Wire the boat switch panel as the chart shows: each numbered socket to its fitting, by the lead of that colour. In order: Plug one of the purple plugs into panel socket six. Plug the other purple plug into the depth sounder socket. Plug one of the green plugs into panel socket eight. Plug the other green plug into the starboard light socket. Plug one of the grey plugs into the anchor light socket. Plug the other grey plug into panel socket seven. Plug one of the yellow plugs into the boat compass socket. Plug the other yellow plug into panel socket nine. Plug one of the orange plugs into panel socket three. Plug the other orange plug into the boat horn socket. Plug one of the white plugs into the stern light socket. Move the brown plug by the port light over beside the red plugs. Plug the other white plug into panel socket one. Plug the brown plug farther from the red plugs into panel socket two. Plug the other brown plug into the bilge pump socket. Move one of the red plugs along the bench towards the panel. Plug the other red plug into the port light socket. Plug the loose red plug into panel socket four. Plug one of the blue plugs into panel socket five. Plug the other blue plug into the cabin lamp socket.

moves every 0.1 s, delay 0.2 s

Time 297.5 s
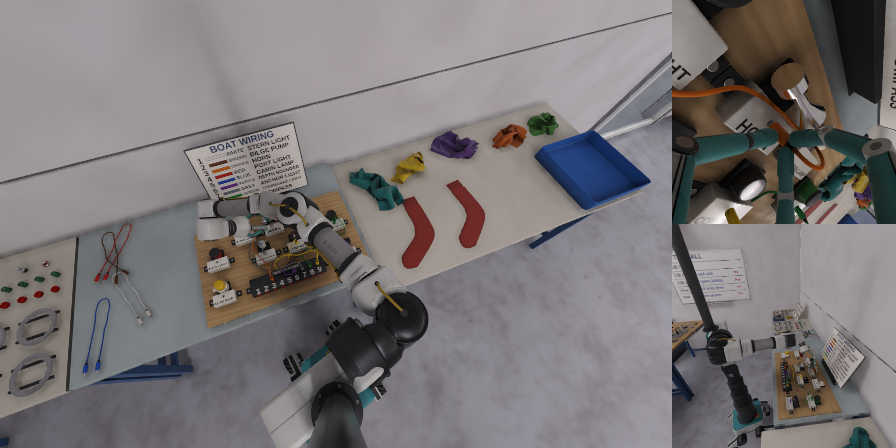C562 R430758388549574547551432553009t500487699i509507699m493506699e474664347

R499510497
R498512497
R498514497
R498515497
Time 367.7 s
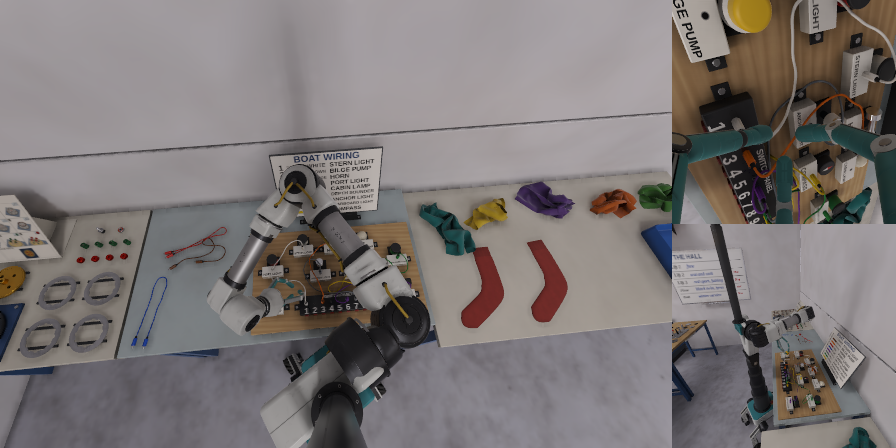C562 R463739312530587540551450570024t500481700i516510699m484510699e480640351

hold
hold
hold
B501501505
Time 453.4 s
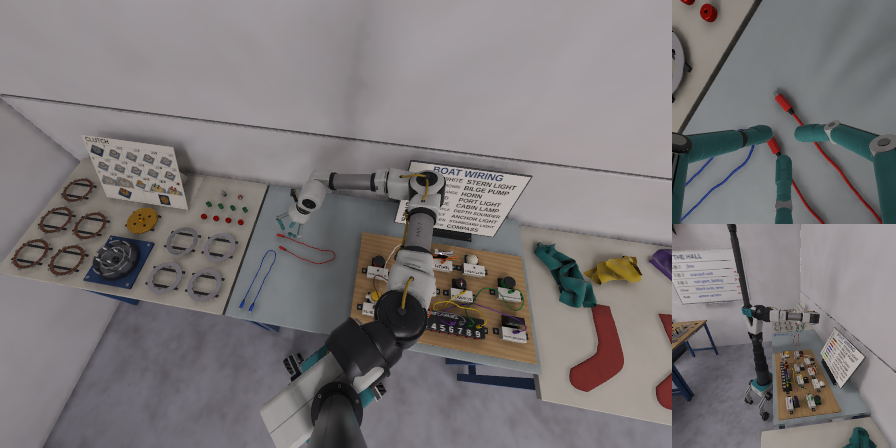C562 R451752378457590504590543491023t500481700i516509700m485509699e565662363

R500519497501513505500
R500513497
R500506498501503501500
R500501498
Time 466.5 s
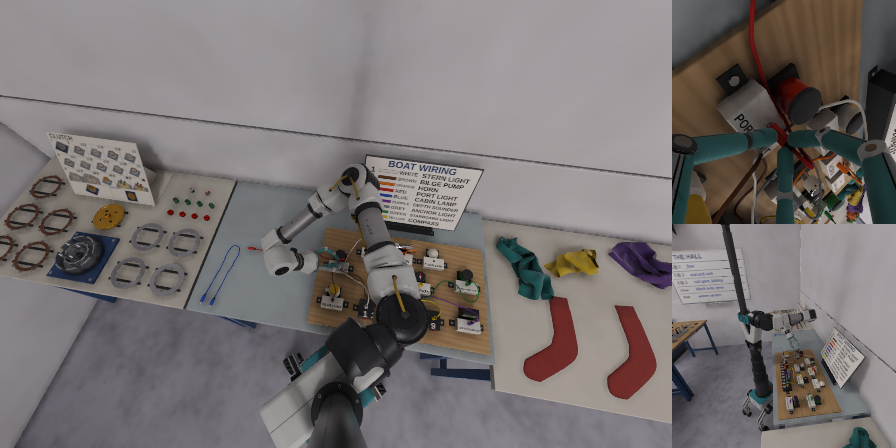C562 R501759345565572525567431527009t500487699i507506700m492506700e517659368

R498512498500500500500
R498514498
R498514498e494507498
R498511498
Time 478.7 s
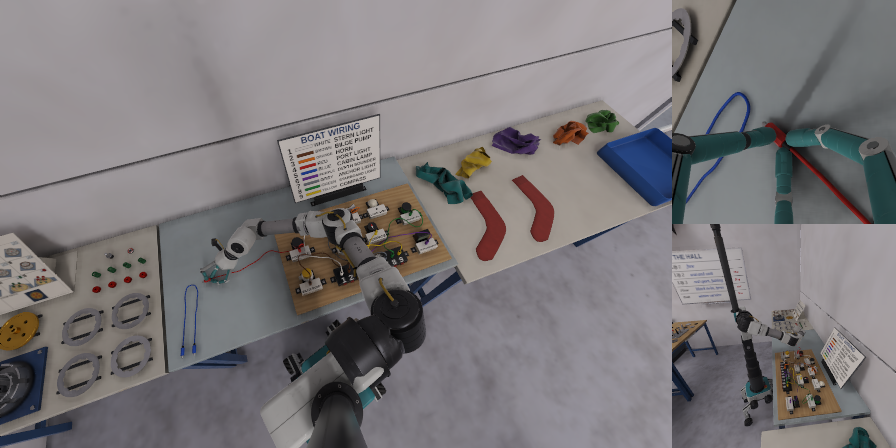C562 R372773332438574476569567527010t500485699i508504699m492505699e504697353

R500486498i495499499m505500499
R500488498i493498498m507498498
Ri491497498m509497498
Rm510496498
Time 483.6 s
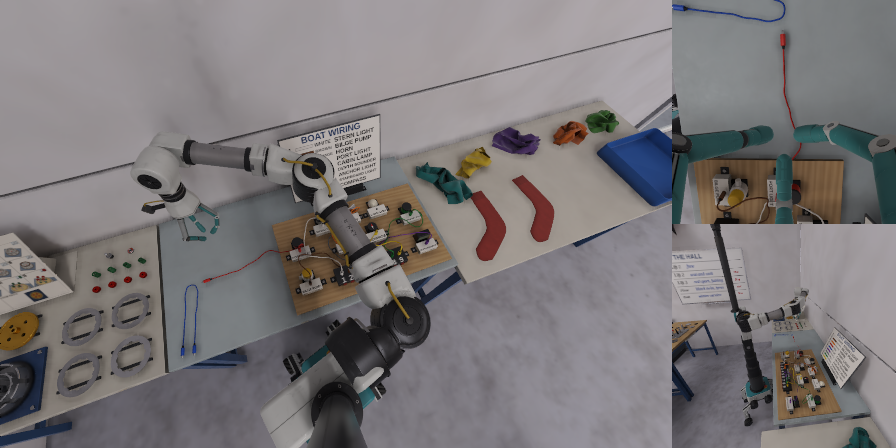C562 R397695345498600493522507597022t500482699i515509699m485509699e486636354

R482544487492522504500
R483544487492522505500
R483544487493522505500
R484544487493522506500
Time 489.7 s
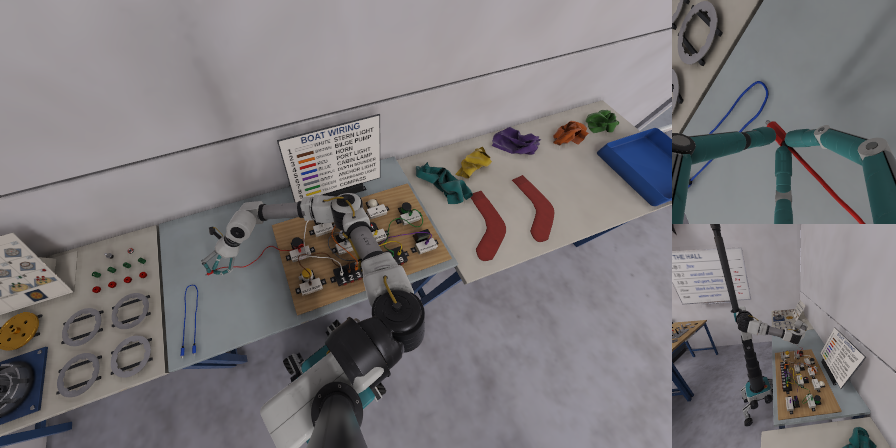C562 R383753336445579472568562539008t500485699i507504699m493504699e511684361

R530451511508480490500m507499498
R530451511508480490500
R531451511508480490500
R532452511508480490500
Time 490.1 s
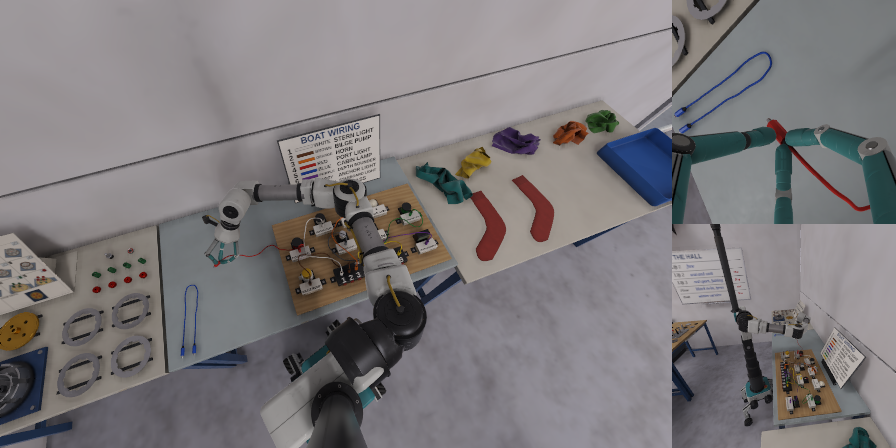C562 R394738340461587469563550560008t500485699i508504699m494503699e512671364

R533453510508481490500
R534455510509481491500
R536456509510481493500
R538458509511480495500
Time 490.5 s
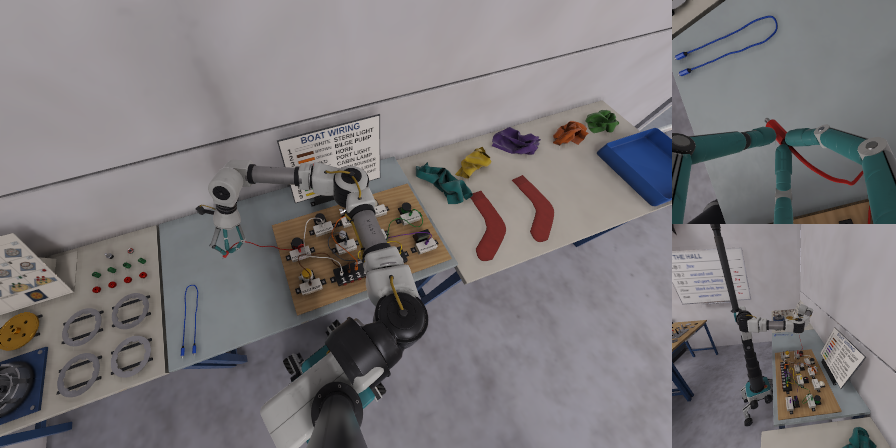C562 R406722344478593471552537577008t500485699i508504699m494503699e511659366

R540459509512480496500
R541460509512480496500
R541460509512481496500
R541460508512481496500
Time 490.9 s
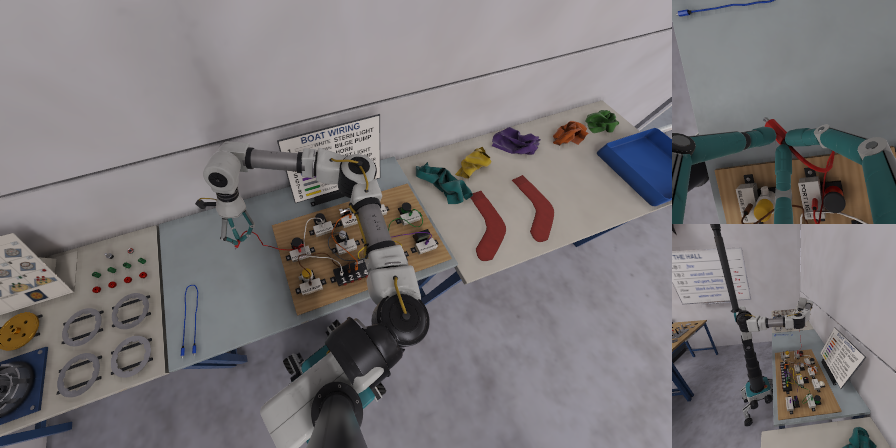C562 R418710348488597477537525589008t500485699i508504699m494503699e516648367

R540461508512481496500e524470499
R538463507511482496500
R533468506509484496500
R522479504506490497500
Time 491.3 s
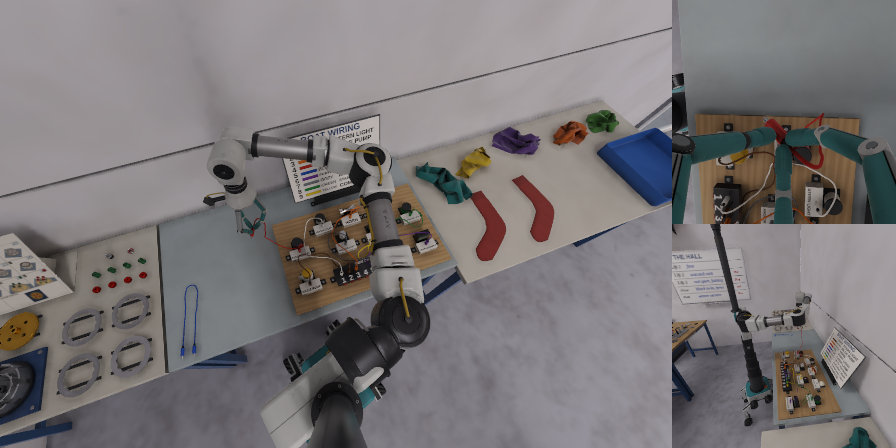C562 R434695353496600491513509599008t500485699i508504699m494503699e524639367

hold
hold
hold
hold
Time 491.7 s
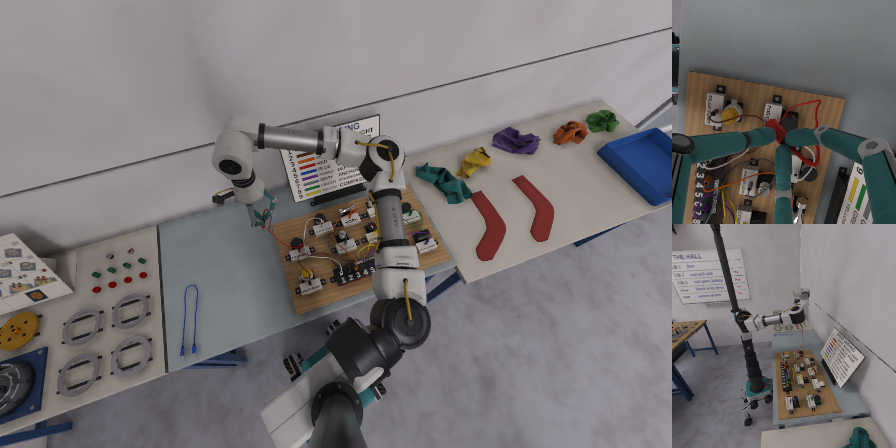C562 R443687356500600499500501600008t500485699i508504699m494503699e529633367

hold
B499502497
B494507487
B488516472
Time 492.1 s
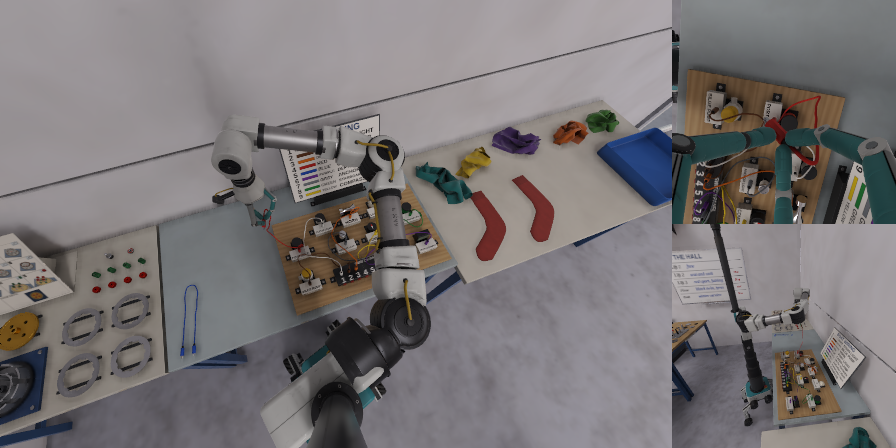C562 R443687356500600500499500600008t500485699i508504699m494503699e529632367

B482525457
R498496493 B478533444
B473538434
R497498496 B471542427
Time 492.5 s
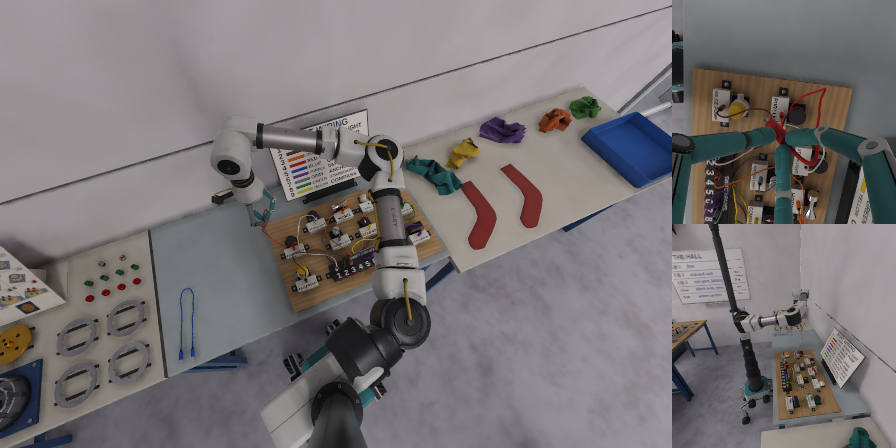C562 R442687354500600499500501600008t500485699i508504699m494503699e526632364

B469544424
B470544423
B471542426
B473539433
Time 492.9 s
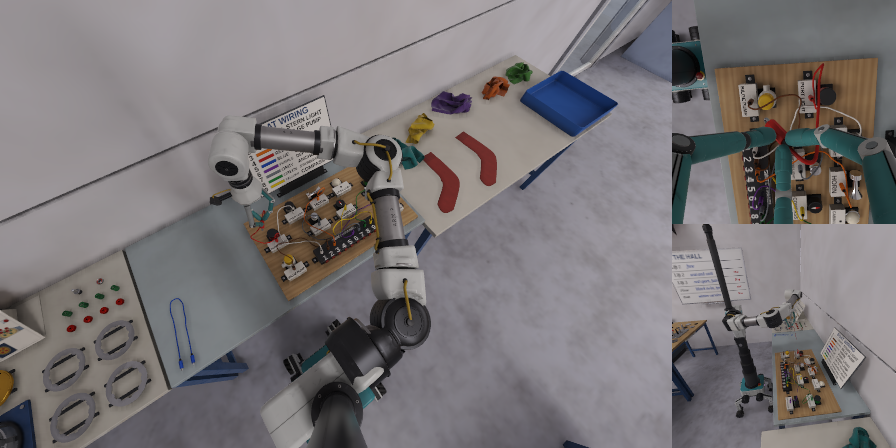C562 R441687354500600500499500600008t500485699i508504699m494503699e529632362

B476533442
B481526454
B487517468
B494509484
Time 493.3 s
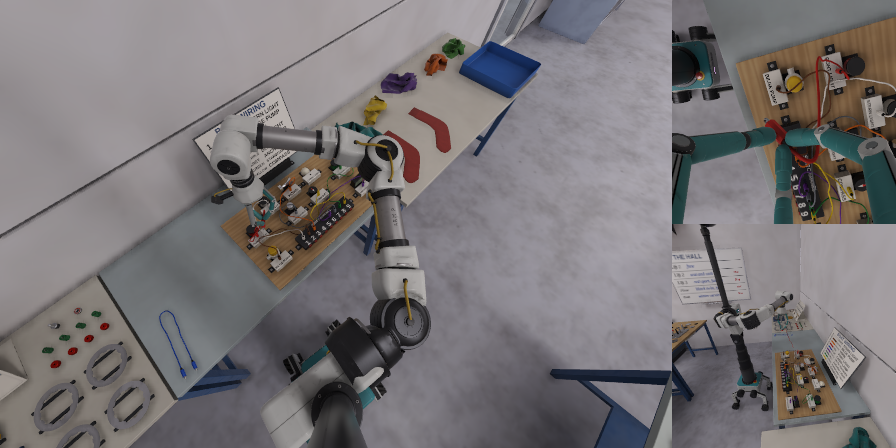C562 R443687356500600500499500600008t500485699i508504699m494503699e528632368

hold
hold
hold
hold
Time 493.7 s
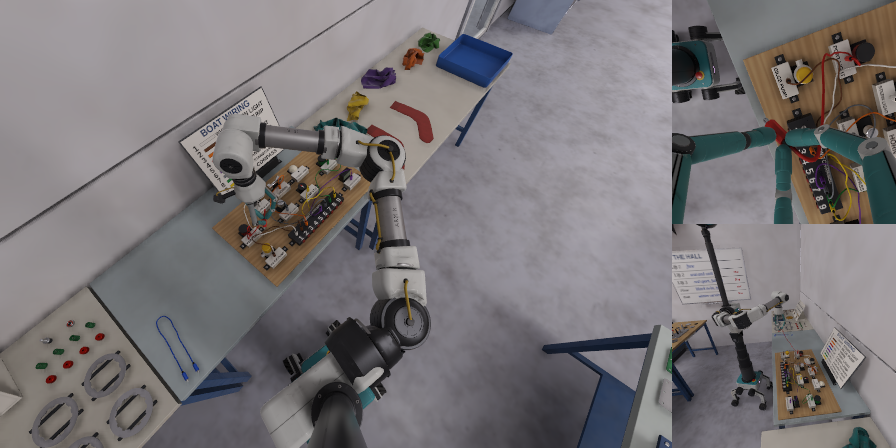C562 R444687357500600500499500600008t500485699i508504699m494503699e531633369

hold
hold
hold
hold
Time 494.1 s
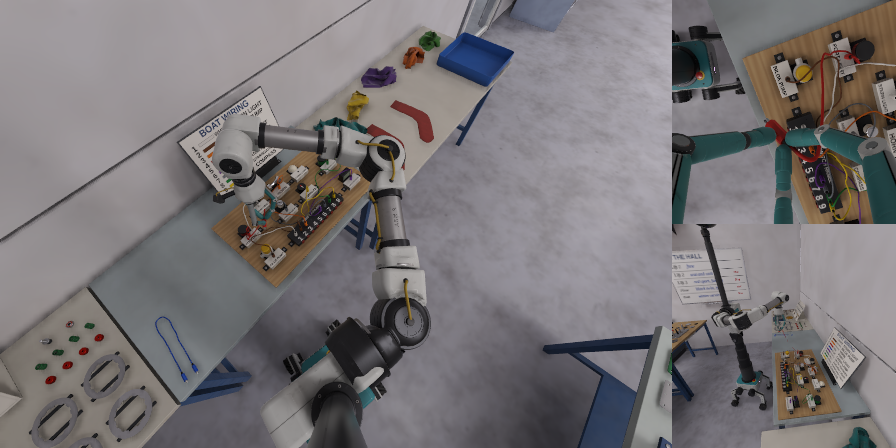C562 R443687356500600500499500600008t500485699i508504699m494503699e529632367

hold
hold
R508504509504496500500
R517510520508492500500
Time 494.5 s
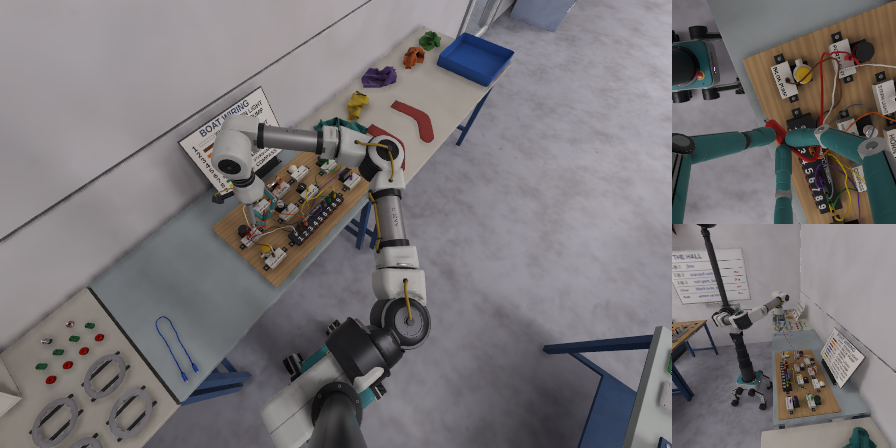C562 R443687356500600500499500600008t500485699i508504699m494503699e529632367

R528516531512487501500
R533519537514485502500
R536521541515484502500
R536522542516483503500
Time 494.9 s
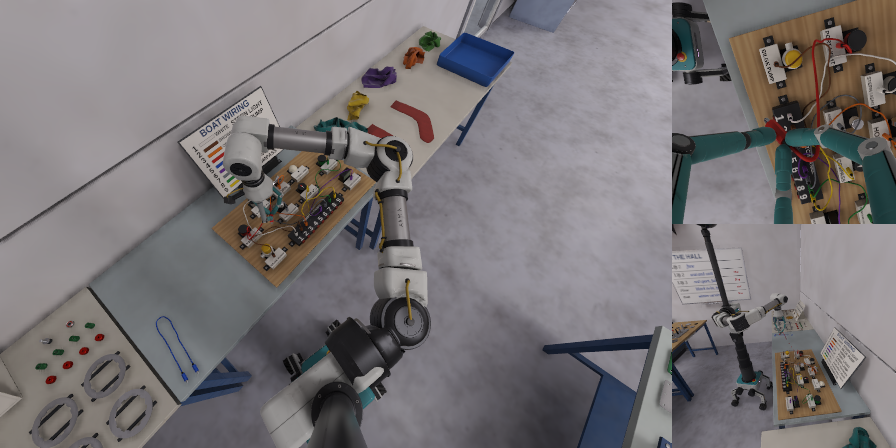C562 R449691364499600509490491599008t500485699i508504699m494503699e535633367

R536524542516483503500
R536526541515483504500
R534531538515483505500
R532537536515483506500e564521481
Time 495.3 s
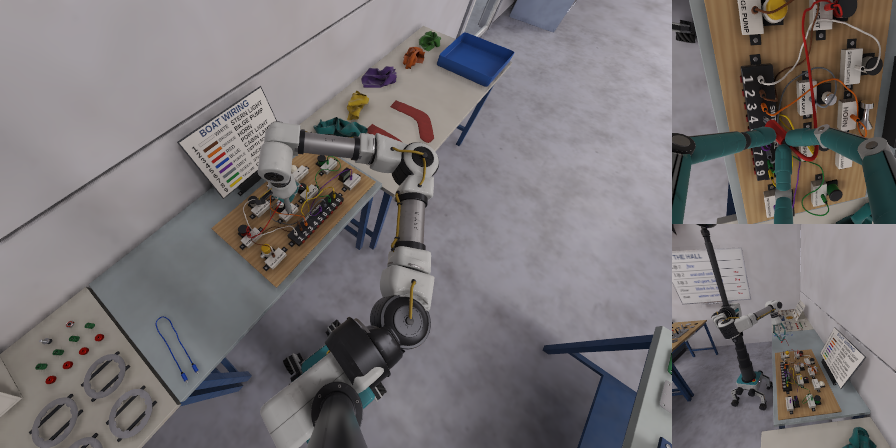C562 R459698378493597524473475593008t500485699i508504699m494503699e552638366

R528544530515483507500
R525549525514483508500
R519555518514483508500
R514559512513483509500
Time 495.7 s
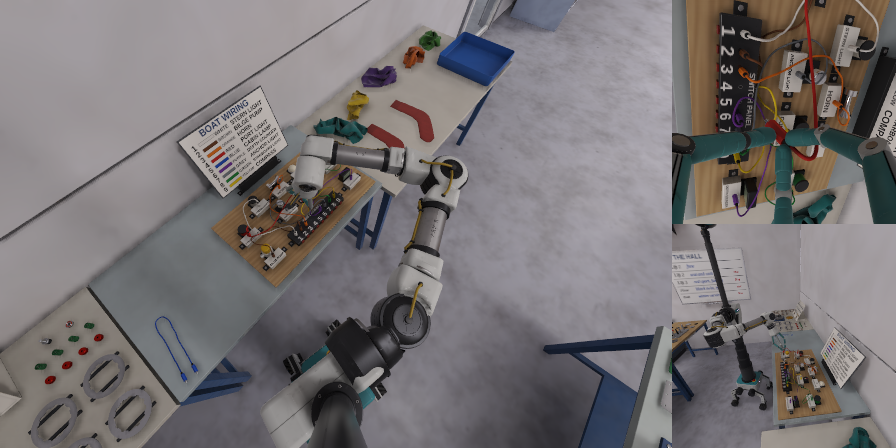C562 R469709392481591538458458580008t500485699i508504699m494503699e571644361

R508562505513483510500
R505562501512483510500
R504560498511484510500
R503555497510485510500e515512488
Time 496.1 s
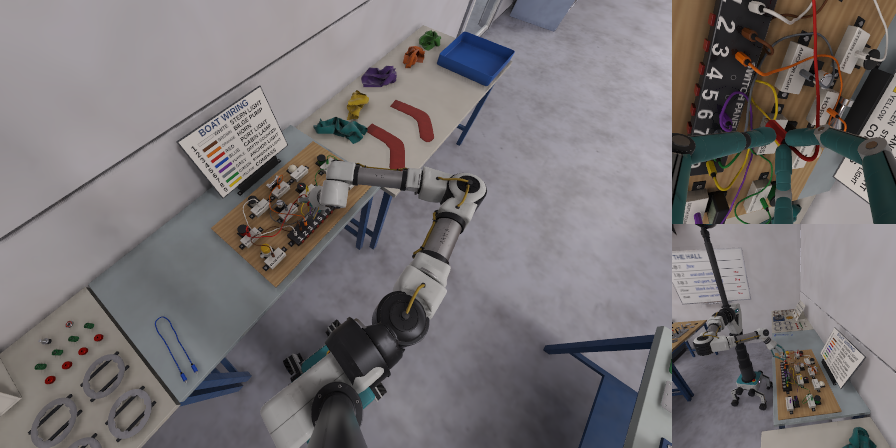C562 R473731398461580546448440561008t500485699i508504699m494503699e586653354

R502546497507488508500e508509493
R502536497505492506500
R501522497
hold
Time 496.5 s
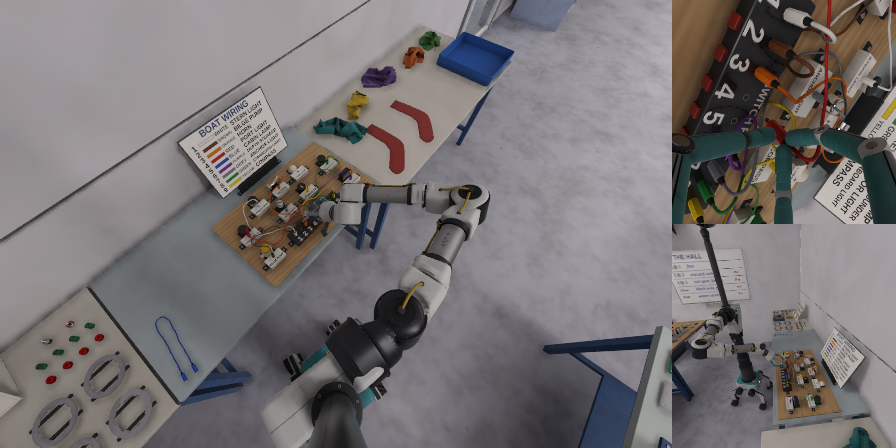C562 R473749398446570546446429545008t500485699i508504699m494503699e591659350

hold
R499499498
hold
hold
R499501495501500496500
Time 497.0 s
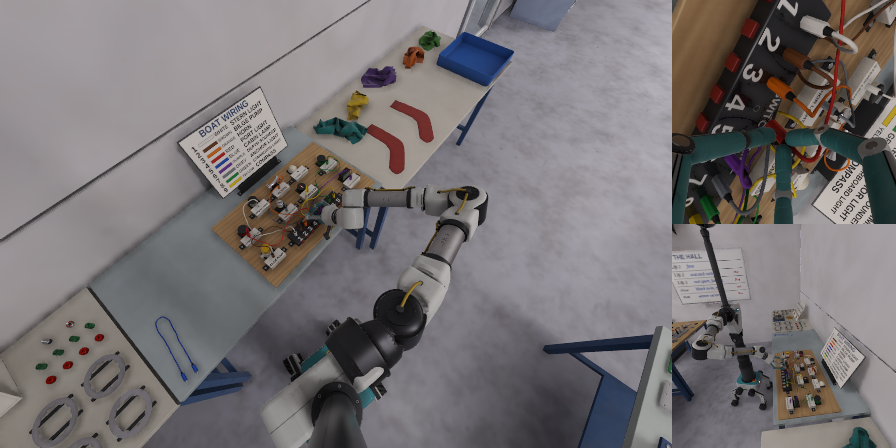C562 R473753398444569546447427543008t500485699i508504699m494503699e591661350

R498504492502500493500
R498505492502500493500
R498506495501500495500
R499506497
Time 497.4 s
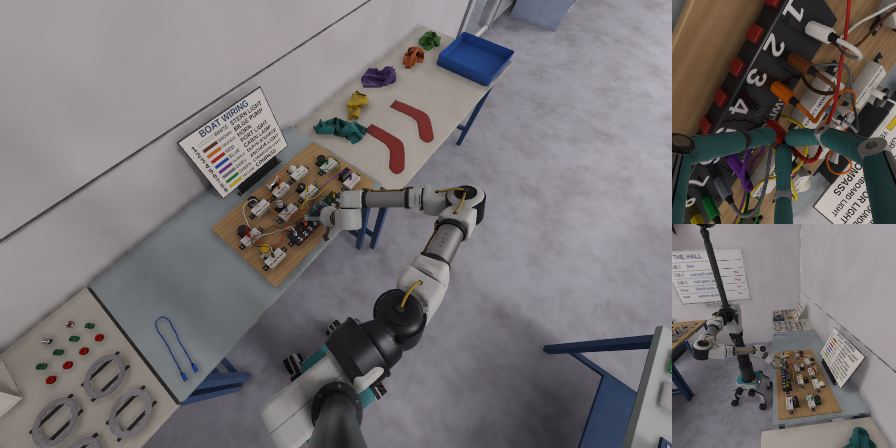C562 R473755397447571547443429542008t500485699i508504699m494503699e590661350

R500506498
R501506498
R501506498
hold
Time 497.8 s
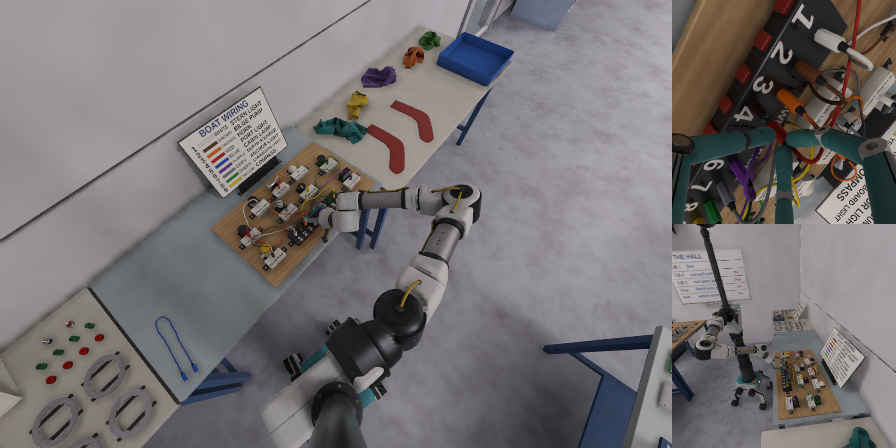C562 R473757397449572547441431542009t500485699i507505699m493504699e588662352

hold
R501504499
hold
hold
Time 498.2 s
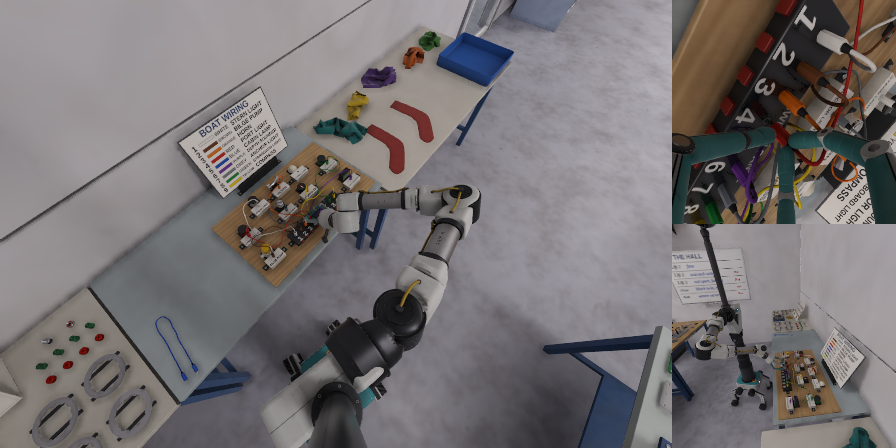C562 R473757397448571547442430542010t500485699i507507699m493507700e588662352

R500500499
R500496499
R500492499
R500490499
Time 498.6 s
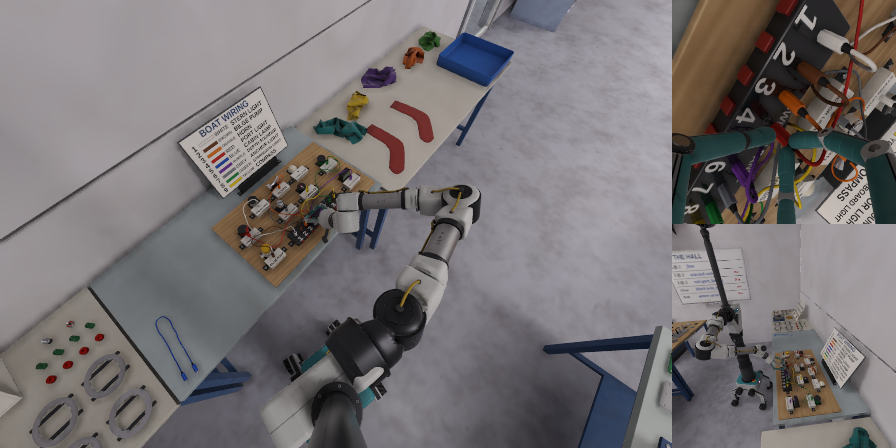C562 R473757397448572547442430542010t500485699i507507699m493506700e588662352

R500488498
R499488498
hold
R499495498
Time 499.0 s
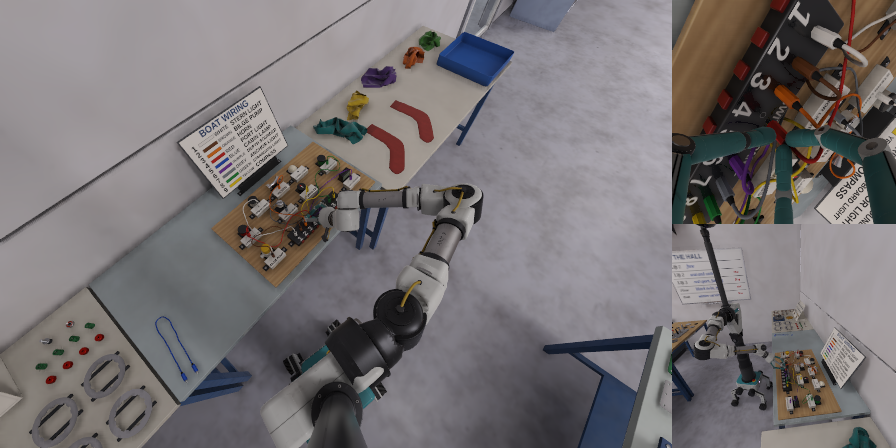C562 R473754397449572547441431542008t500485699i507504699m494503699e588661351

hold
hold
hold
R500503498499500500500
R501507497499500499500
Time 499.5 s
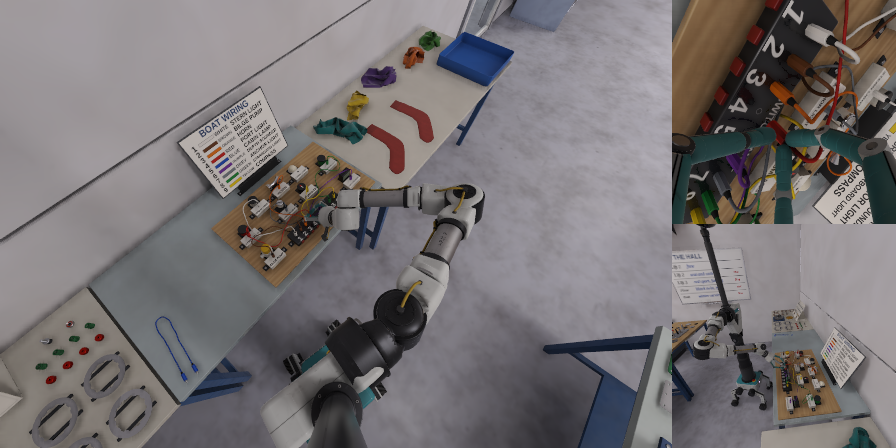C562 R473753396449572547441431542008t500485699i507504699m494503699e589661351

R501509497
R501508497
R500506498
R500505498
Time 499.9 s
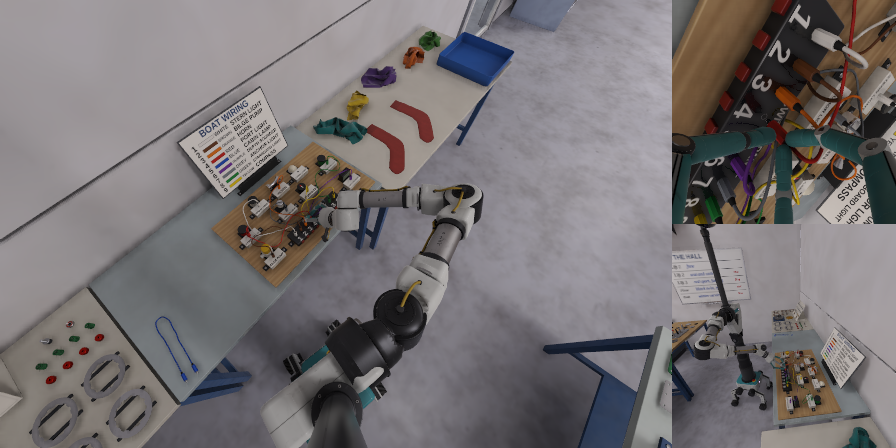C562 R473755396449573546441432543008t500485699i507504699m494503699e588661351

R500505498
R501506498
R501505498
R501504498
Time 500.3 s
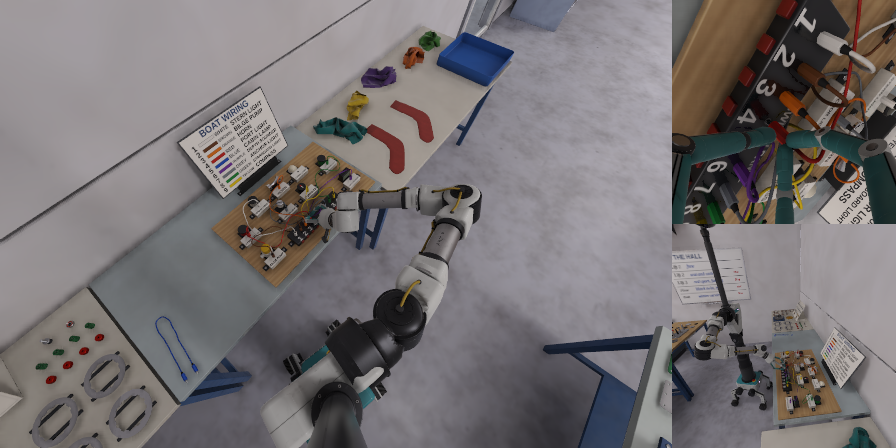C562 R473757396449573546441431543008t500485699i507506699m494505699e588662352

hold
Ri494495498
Rm506495497
hold
R501504498
R502506498
R503509497
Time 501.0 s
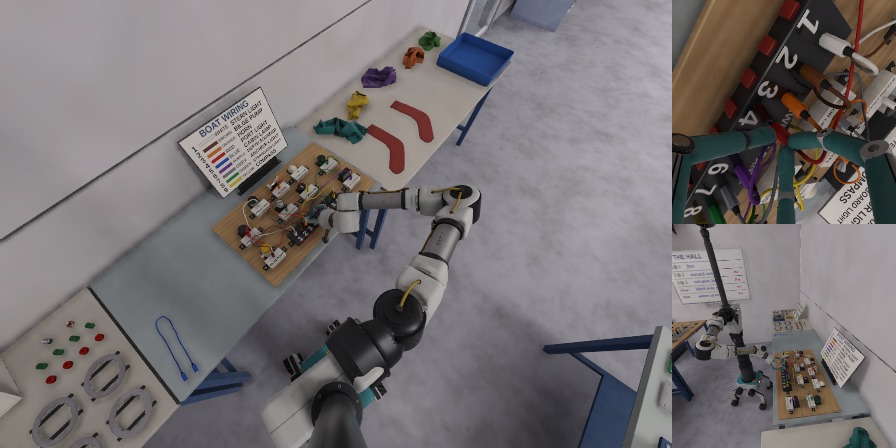C562 R473758396449572547441431542009t500485699i507507699m494506699e588662352

R504512497
R504514497
R504517497m507491497
R503516496i494494498m510488496
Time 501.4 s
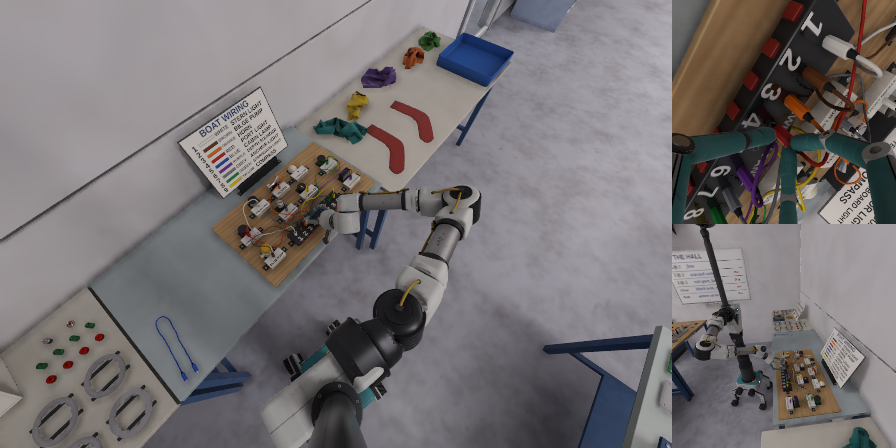C562 R473759396449572547441431542013t500485699i506510699m493509699e588663352

Ri496499499m505498498
R500502497t500492503
Rt500487504
Rt500484505
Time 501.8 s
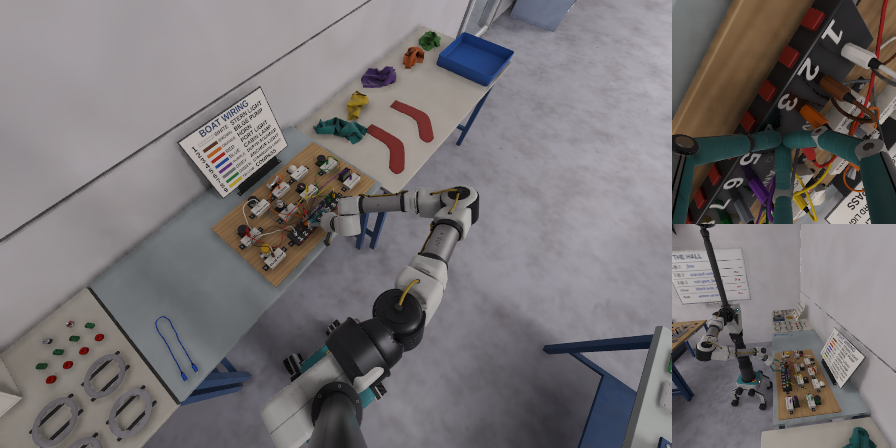C562 R475763395449573546441431542001t500490698i505503699m496502698e587664352

Rt500481505
Rt500480505
hold
Rt500480504
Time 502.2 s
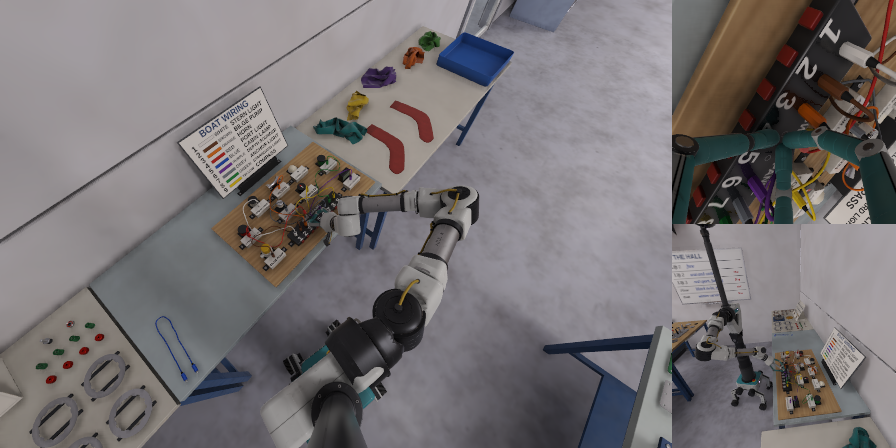C562 R474762396449572547441431542002t500488699i505503699m496502698e587664352

hold
hold
R501502497t500498501i509505501m491506502
R501499498t500494501i511507501m488507502
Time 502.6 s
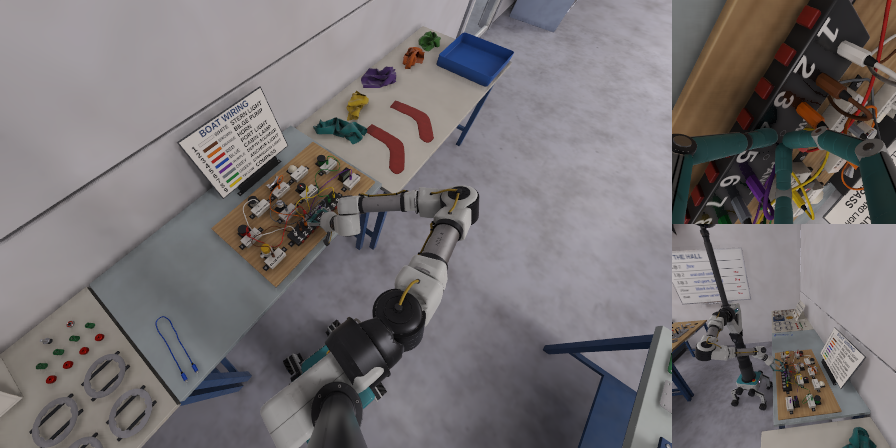C562 R474762396449572547441431542003t500486699i505503699m496502698e587664352

R501498498500500500500t500493501
R500497498t500490501m495503500
Rt500491502
R501498498t500492502
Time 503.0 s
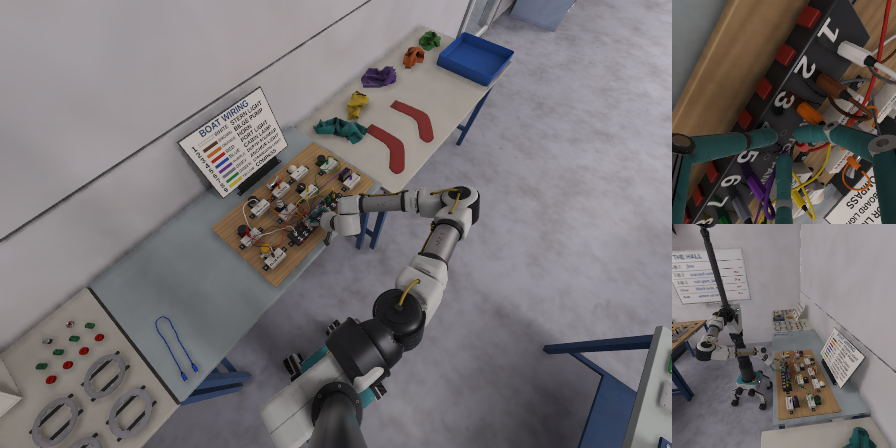C562 R475762395449572546441431542021t500485699i516509700m485509700e588664352

R502492496t500492502
R504484494
R506475491
R507470490t500501500
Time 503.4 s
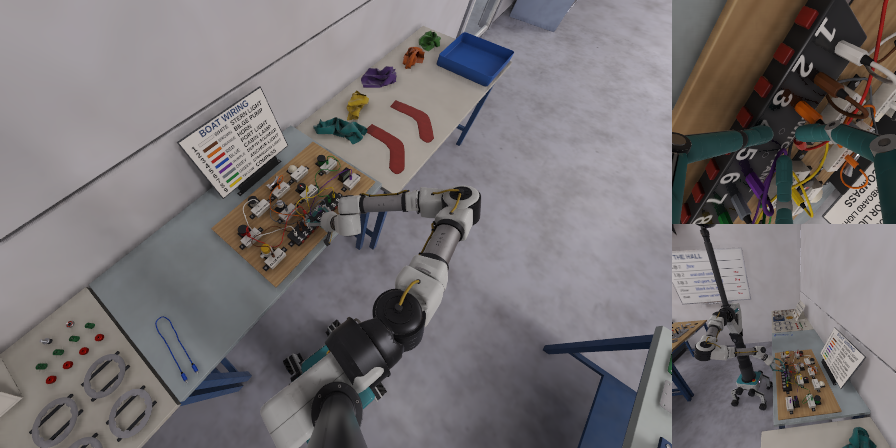C562 R475761395449572547441431542025t500480700i516509700m484509699e588663351

R506472491t500504499
R505477493t500505499
R502486495
R501492497
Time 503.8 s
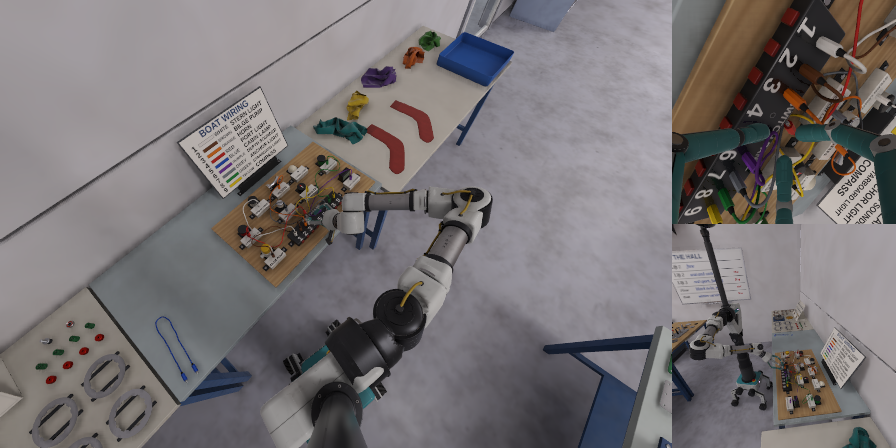C562 R477753393449572547441431542026t500478700i516509700m484509699e593660348

hold
hold
hold
R499488499499501499500
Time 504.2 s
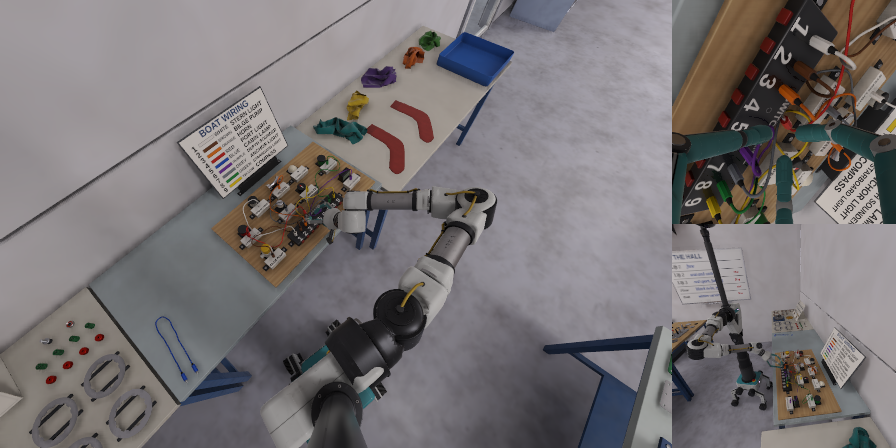C562 R478749392449572547441431542024t500481699i516509700m484509699e595659347

R498479500498502498500
R495473504495507495500
R492477506492511492500
R489482511489515490500e468492524
R487486514487516489500e463494526
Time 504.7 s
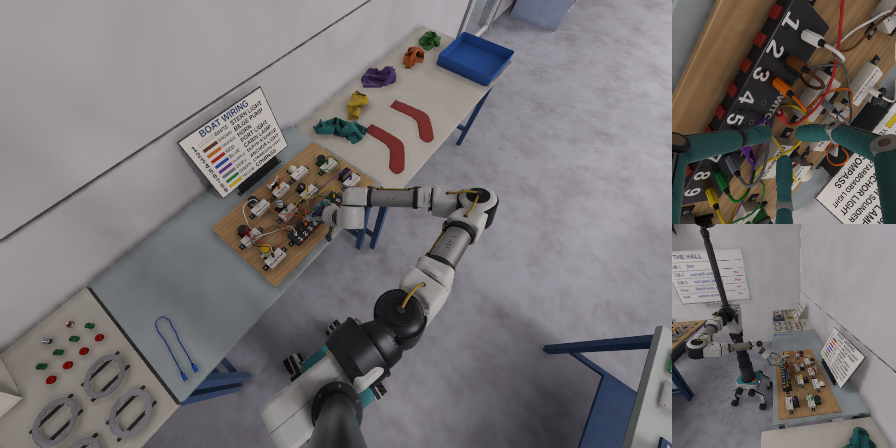C562 R478744392452574546441433545024t500481699i516509700m484509699e594658347

R487489515487517489500e460494526
R487492516486517490500e458496524
R486494517486517491500
R487496518485517492500
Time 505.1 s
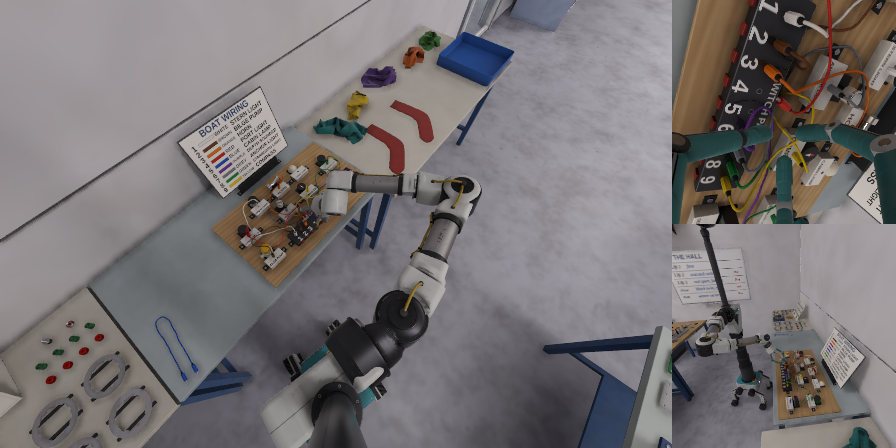C562 R475740397469585542444448564024t500481699i516509700m484509699e583656356

R487496518485516493500
R487497518485516493500
R487498518485516494500
R487499518485517494500
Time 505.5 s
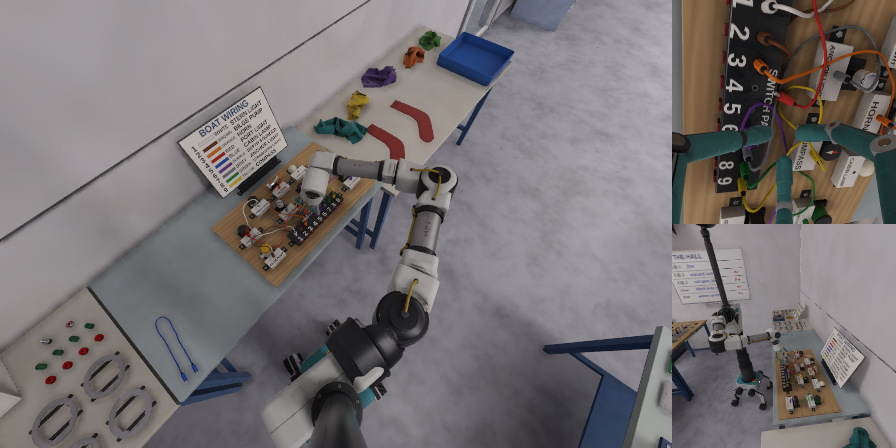C562 R472739402486594531454466582024t500481699i516509700m484509699e568655363

R488500518485517495500
R489501518485517496500
R490504518485517497500
R491507517484517498500
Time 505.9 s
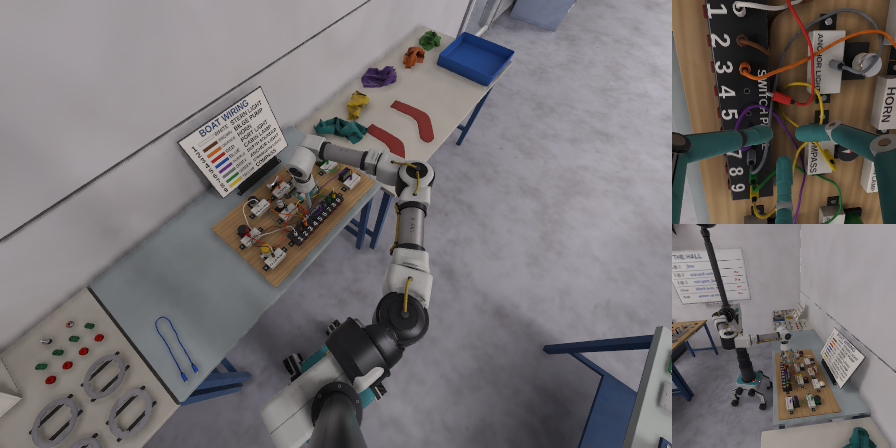C562 R469740408497599514469486594024t500481699i516509700m484509699e554655367

R492511515484516499500
R494514512485516500500
R496517507488513500500
R498517503492509500500
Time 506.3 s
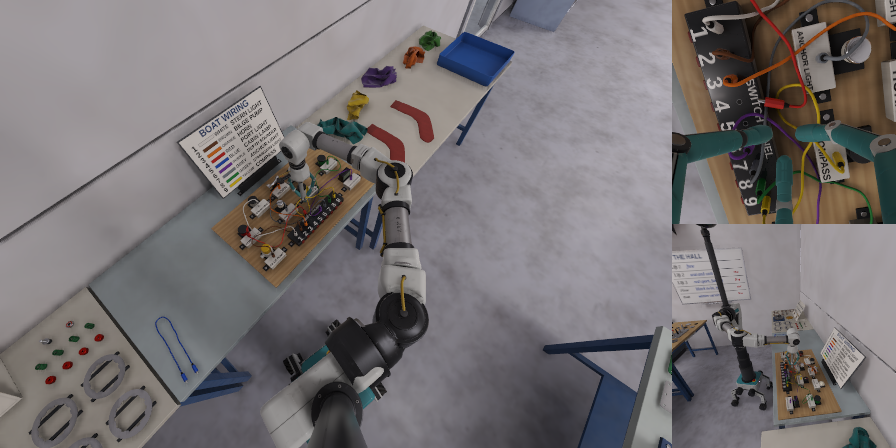C562 R466742412501600498486503599024t500481699i516509700m484509699e540658368

R499513500496505500500
hold
hold
hold
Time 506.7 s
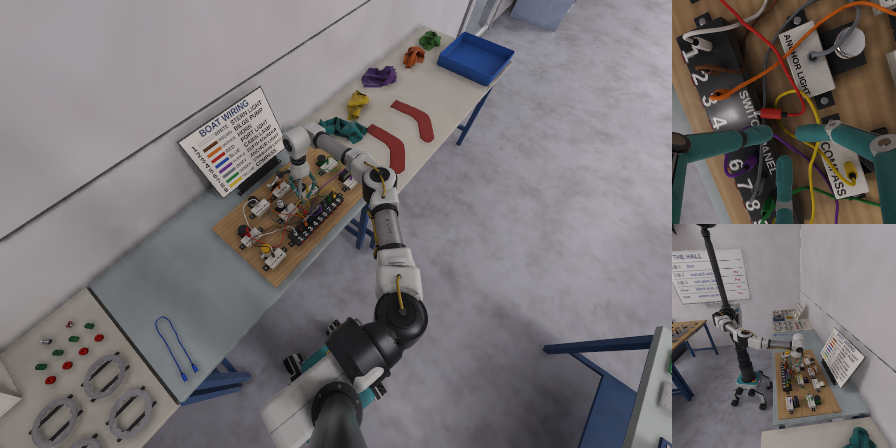C562 R465748414500598483501517598024t500481699i516509700m484509699e532663368

R500508489502502500500
R499519480503503500500
R498531473504504500500
R498536475504504500500
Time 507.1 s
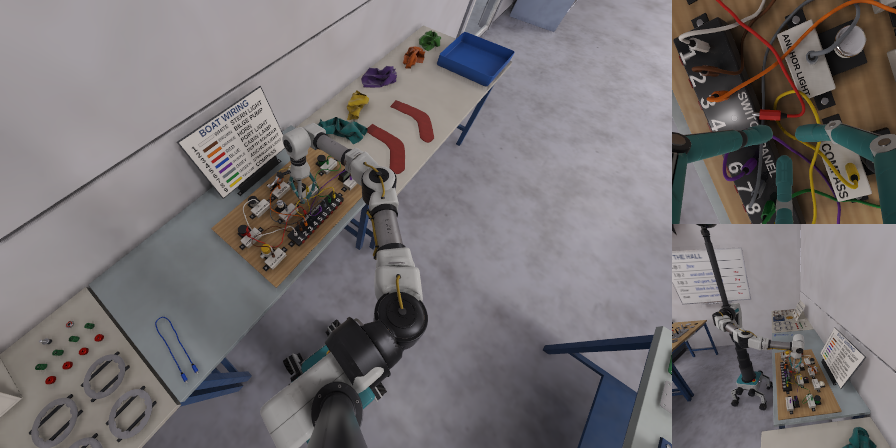C562 R465749414500598483502517598024t500481699i516509700m484509699e532664368

R498535482503503500500
R499528491
R500517496
hold
